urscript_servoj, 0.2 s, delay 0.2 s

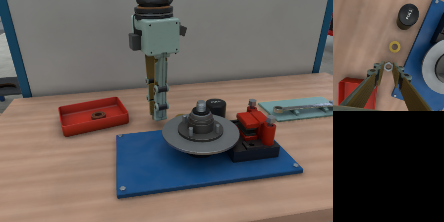R joints 26 50 88 1 41 -130, 816 -384 46, 1 0 -100, -97 -23 -1, 28. Torso joints 145. Camera 144 -305 372, 89 -14 -44, -16 -99 -3
servoj([0.4566, 0.8728, 1.5412, 0.0096, 0.7240, -2.2652])
rq_move(214)
set_torso([0.145])

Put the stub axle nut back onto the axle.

servoj([0.4685, 0.7827, 1.5346, 0.0065, 0.8248, -2.4078])
rq_move(255)
